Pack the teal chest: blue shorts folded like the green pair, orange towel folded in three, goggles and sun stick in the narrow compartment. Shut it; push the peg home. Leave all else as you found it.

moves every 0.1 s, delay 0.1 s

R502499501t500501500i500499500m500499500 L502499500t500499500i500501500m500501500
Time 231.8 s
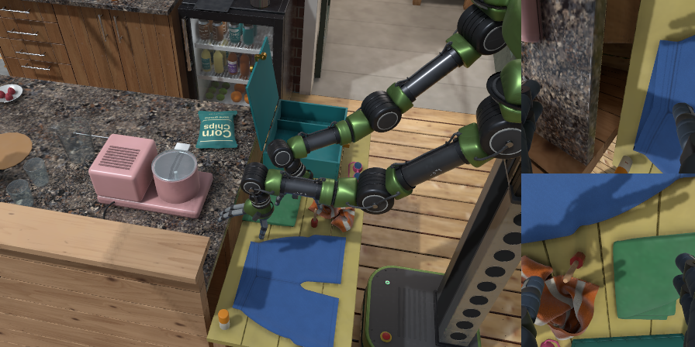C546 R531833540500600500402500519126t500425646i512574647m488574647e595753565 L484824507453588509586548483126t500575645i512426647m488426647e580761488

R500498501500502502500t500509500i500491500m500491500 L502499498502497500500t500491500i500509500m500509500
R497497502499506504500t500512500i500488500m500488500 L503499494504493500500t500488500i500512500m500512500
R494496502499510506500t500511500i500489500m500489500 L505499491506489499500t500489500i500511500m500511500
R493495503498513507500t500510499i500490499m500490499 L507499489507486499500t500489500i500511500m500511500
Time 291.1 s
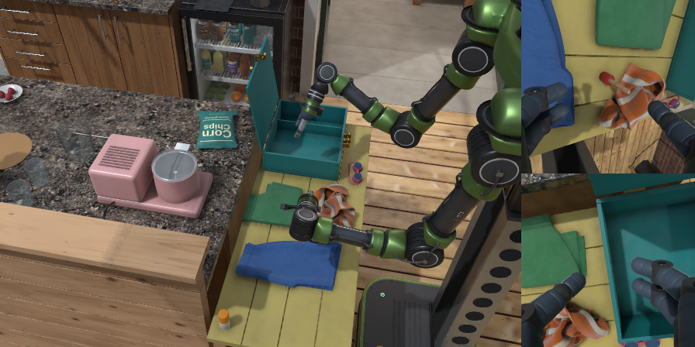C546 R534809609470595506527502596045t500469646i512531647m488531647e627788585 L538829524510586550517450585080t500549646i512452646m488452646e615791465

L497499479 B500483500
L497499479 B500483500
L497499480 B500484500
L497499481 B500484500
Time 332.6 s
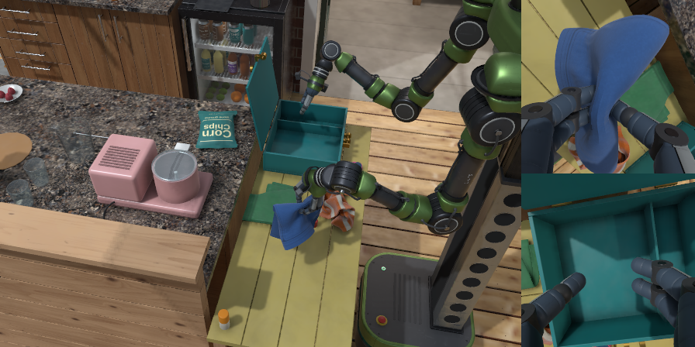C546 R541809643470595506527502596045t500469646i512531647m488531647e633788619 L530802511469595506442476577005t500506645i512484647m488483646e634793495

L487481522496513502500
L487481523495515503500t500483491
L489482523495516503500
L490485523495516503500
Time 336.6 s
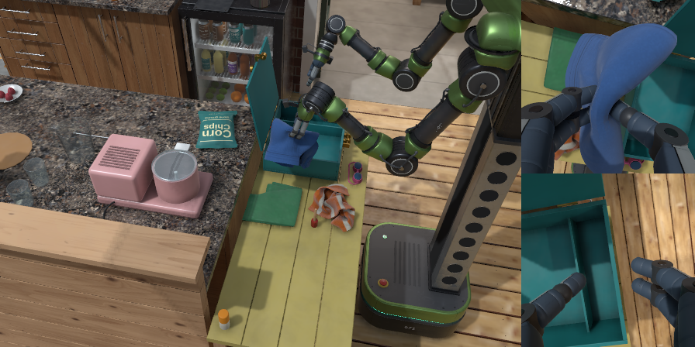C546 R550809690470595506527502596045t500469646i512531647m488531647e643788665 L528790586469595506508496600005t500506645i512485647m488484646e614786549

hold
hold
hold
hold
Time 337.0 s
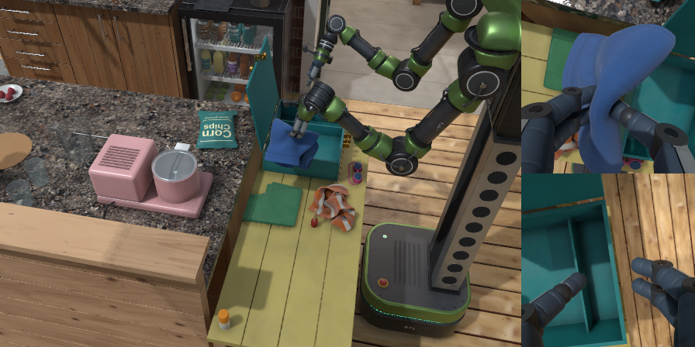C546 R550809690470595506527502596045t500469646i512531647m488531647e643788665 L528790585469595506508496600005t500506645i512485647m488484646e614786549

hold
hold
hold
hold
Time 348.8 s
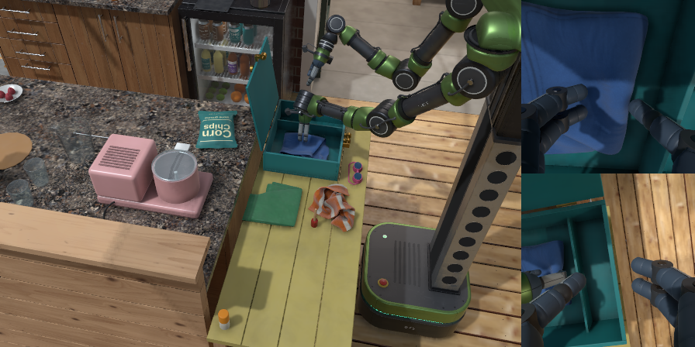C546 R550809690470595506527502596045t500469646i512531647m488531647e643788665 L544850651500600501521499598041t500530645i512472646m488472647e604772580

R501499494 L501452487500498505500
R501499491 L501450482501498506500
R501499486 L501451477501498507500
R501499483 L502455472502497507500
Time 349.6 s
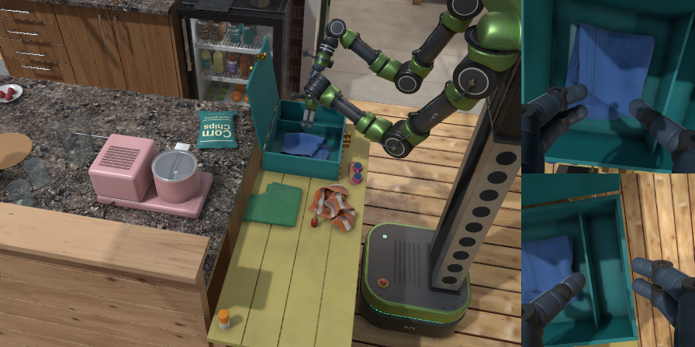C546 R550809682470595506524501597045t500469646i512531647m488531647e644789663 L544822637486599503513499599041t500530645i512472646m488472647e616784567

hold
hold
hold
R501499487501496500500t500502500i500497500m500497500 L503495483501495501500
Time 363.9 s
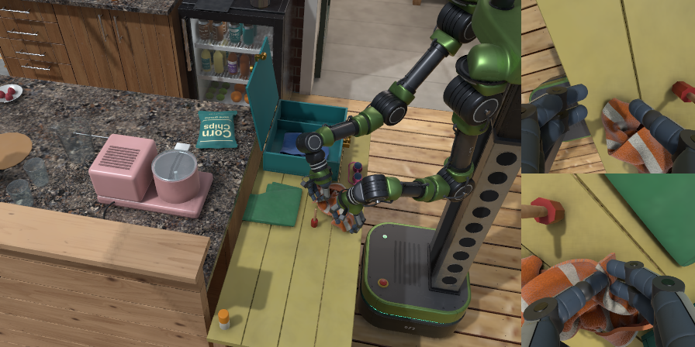C546 R551852564498600501436498577000t500491645i512507647m488508646e616792619 L572845526500600500415500552041t500530645i512472646m488472647e663815547

R499487514500503502500 L502505519500493501500
R500489512501503502500 L502505517500494501500
R500493509 L502503511
hold
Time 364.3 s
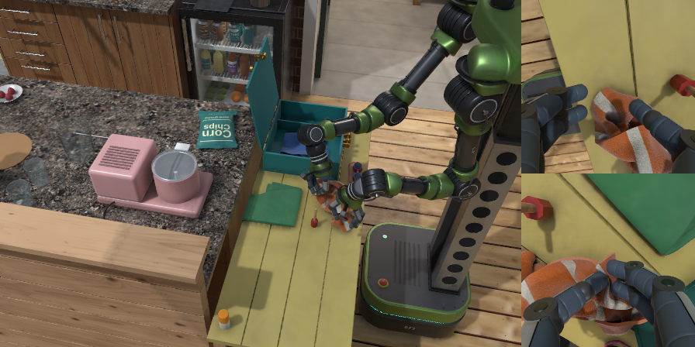C546 R550848568496600501439497580000t500491645i512507647m488508646e618795622 L572847532499600500411500545041t500530645i512472646m488472647e668814547

L501500502
hold
hold
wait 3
L501503506
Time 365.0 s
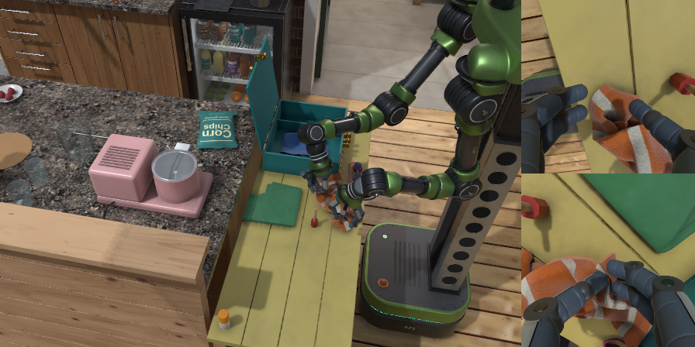C546 R550847569496600501440496580000t500491645i512507647m488508646e618795622 L572847533499600500410499544041t500530645i512472646m488472647e669814547

L501508511500499499500
L501513514
L501515514
L501517512501500500500
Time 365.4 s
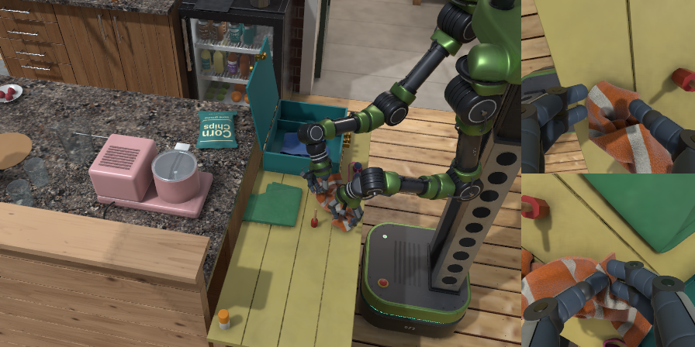C546 R550847569496600501440496580000t500491645i512507647m488508646e618795622 L572850536500600500410500544041t500530645i512472646m488472647e670814546

L501518510
L501519507
L501517505
L501511503
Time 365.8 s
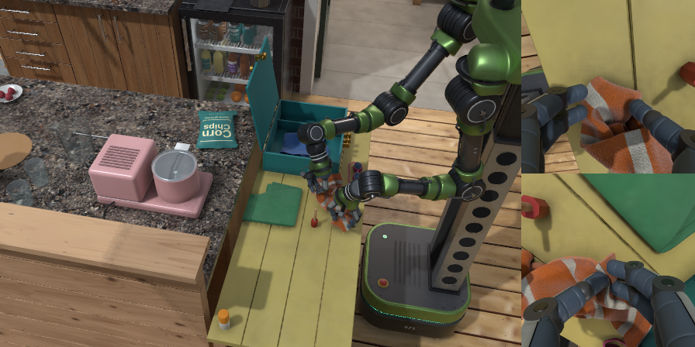C546 R550847569496600501440496580000t500491645i512507647m488508646e618795622 L572857539500600501410500544041t500530645i512472646m488472647e672813545

L501505502
hold
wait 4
L501501501
L501502501
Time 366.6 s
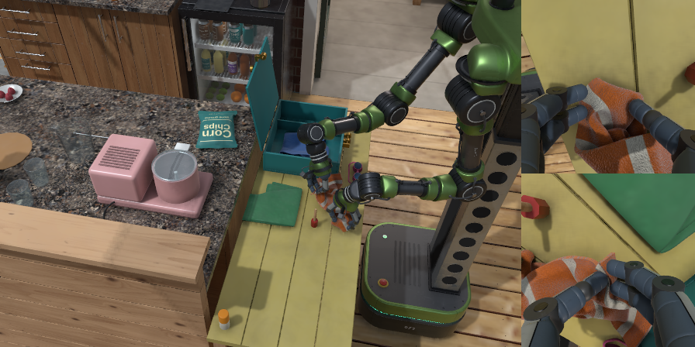C546 R550847569496600501440496580000t500491645i512507647m488508646e618795622 L572859540500600501410500544041t500530645i512472646m488472647e673813545

hold
L501502500
L501502500
L501503500
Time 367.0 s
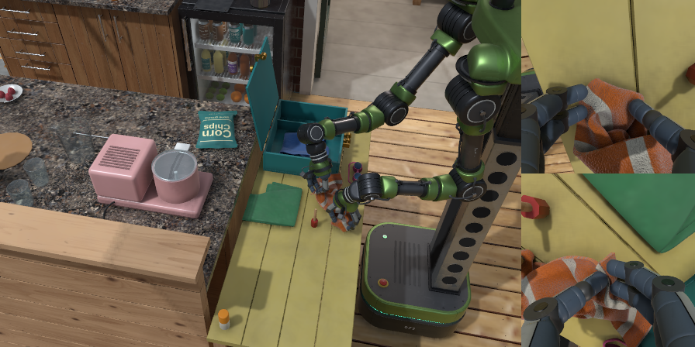C546 R550847569496600501440496580000t500491645i512507647m488508646e618795622 L572860540500600501410500544041t500530645i512472646m488472647e673813545

L501503501
hold
L501502501
L501502501
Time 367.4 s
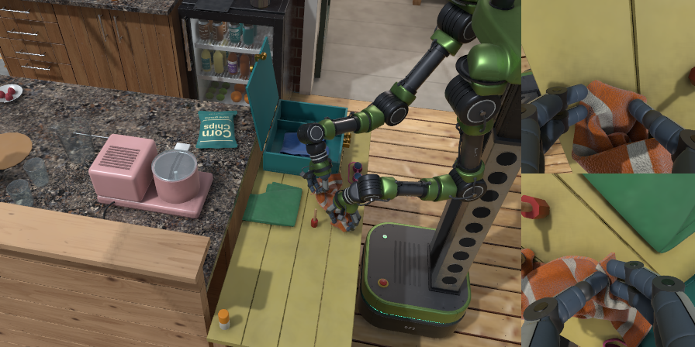C546 R550847569496600501440496580000t500491645i512507647m488508646e618795622 L572861540500600501410500544041t500529645i512472646m488472647e673813545

hold
Lt500499500
L501501500
hold
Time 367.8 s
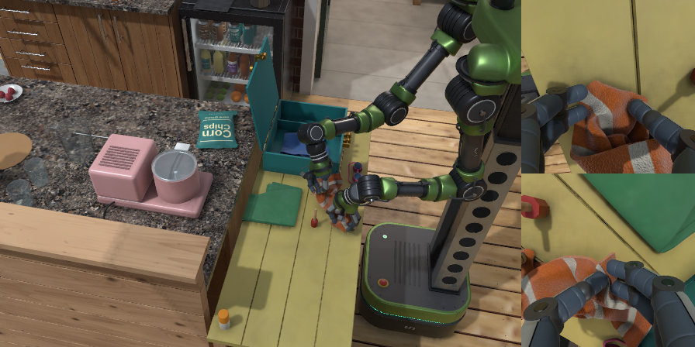C546 R550847569496600501440496580000t500491645i512507647m488508646e618795622 L572861540500600501410500544040t500529645i512472646m488472647e673813545

L501502500
Lt500500501
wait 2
L501502501
Lt500501500
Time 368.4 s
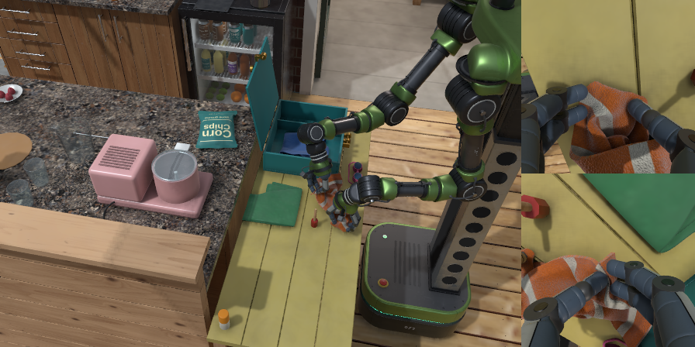C546 R550847569496600501440496580000t500491645i512507647m488508646e618795622 L572862540500600501410499544039t500528646i512472646m488472647e673813545

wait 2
Lt500495500i500505500m500505500
hold
L502502500m500505500
Lt500495500i500505500m500505500
Lt500495500m500505500
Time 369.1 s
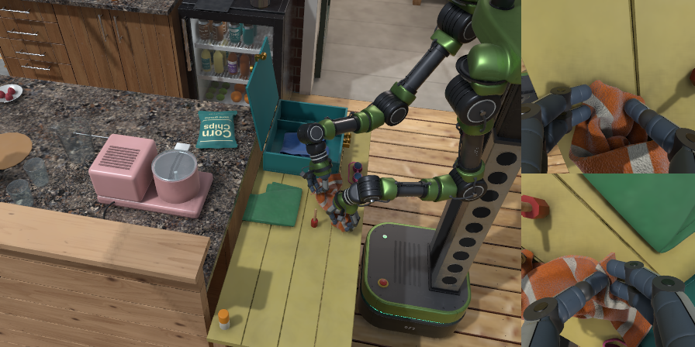C546 R550847569496600501440496580000t500491645i512507647m488508646e618795622 L572862540500600501410499544032t500525645i512476646m488476647e673813545

Lt500495500i500504500m500505500
Lt500495500i500505500m500505500
Lt500495500m500505500
Lt500495500i500505500m500505500
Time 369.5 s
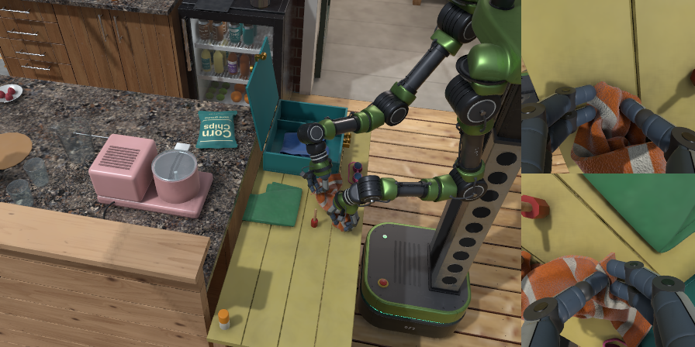C546 R550847569496600501440496580000t500491645i512507647m488508646e618795622 L572862540499600501410499544023t500521645i512480646m488481647e673813545

Lt500495500i500505500m500505500
Lt500495500i500505500m500505500
Lt500495500i500505500m500505500
Lt500501500i500505500m500505500
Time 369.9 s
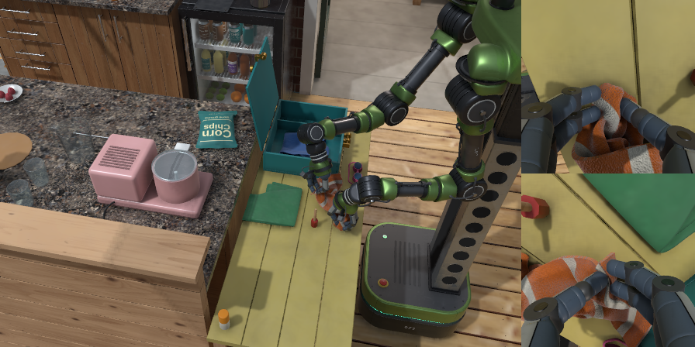C546 R550847569496600501440496580000t500491645i512507647m488508646e618795622 L572862540499600501410499544014t500517645i512485647m488486647e673813545

Li500505500m500506500
Li500506500m500506500
Li500506499m500507499
Li500506499m500507499
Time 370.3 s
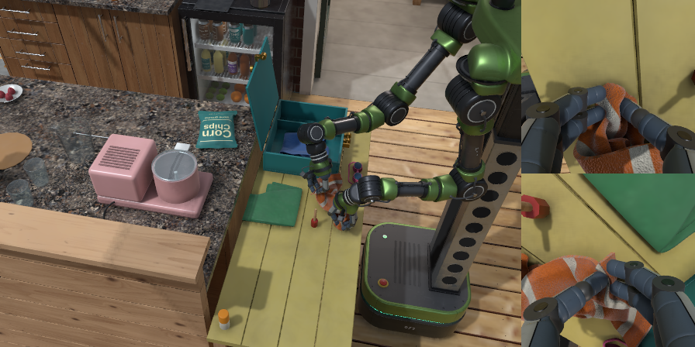C546 R550847569496600502440496580000t500491645i512507647m488508646e618795622 L572862540500600501410499544010t500517645i512490647m488490648e673813545

Li500507499m500508499
hold
Li500506499m500503498
Lt500496499i500504498m500506497
Lt500485494i500512494m500514493
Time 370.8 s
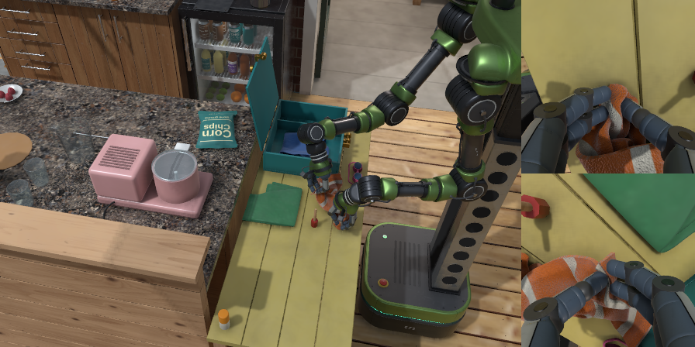C546 R550847569496600501440496580000t500491645i512507647m488508646e618795622 L572862540500600501410500544007t500518645i512495647m488494648e673813545

Lt500476488i500519489m500522489
L501501501t500473486i500521488m500524487
hold
L501501501
hold
L501502501
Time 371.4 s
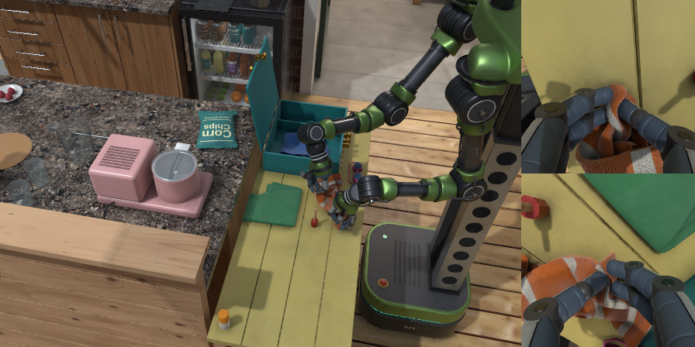C546 R550847569496600502440496580000t500491645i512507647m488508646e618795622 L572862540500600501410500544001t500515644i512497646m488497646e673813545

hold
hold
hold
hold
hold
L501502500
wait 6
R504493501500503502500 L501491500500502500500
R507486503499506504500 L501481500500503501500
R511480505499509506500 L501470500500505502500
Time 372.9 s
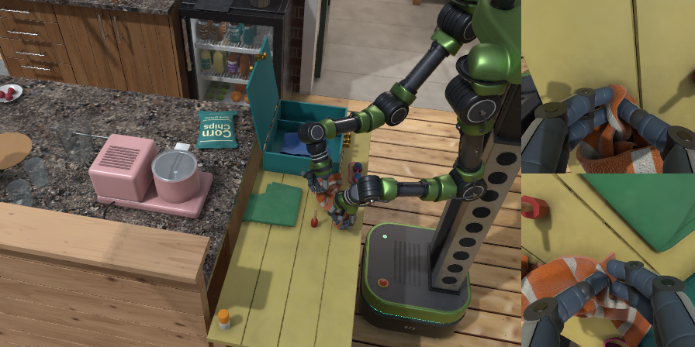C546 R550846569495600502441496581000t500491645i512507647m488508646e619795623 L572861540500600501411500545001t500515644i512497646m488497646e673813545

R513478507499510506500 L501465499499506502500m500521488
R515477507500511507500 L501463498499506503500
R516477508500512507500 L500463497500507503500
R517477509500513507500 L500464496500508504500
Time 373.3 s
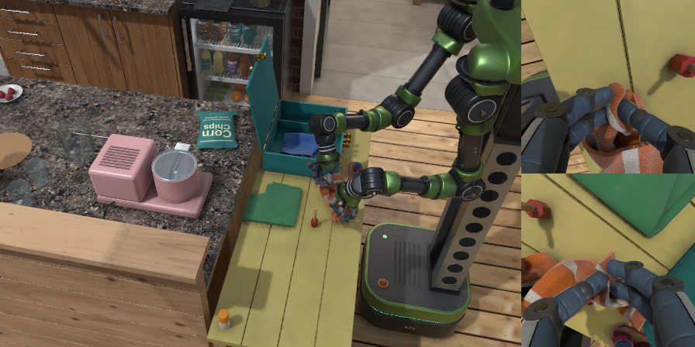C546 R554839571487599502452492587000t500491645i512506647m488508646e626801626 L572849539497600500414497551001t500515644i512497646m488498646e672813546

R519477510499514506500 L500464495500510505500
R520478512498515506500 L499465494499513508500
R522479513497515506500 L497466493499515510500
R523480514497515506500t500526485 L495468491499516510500
